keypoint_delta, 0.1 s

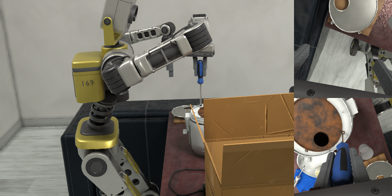R 186 495 1673, -1 100 -2, -95 0 32, 24. L 74 577 2019, 0 100 0, 6 0 -100, 110. Base. Camera 817, -2 33 94, 100 7 0

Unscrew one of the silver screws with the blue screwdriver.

R499500503473499497528500498 L500500500
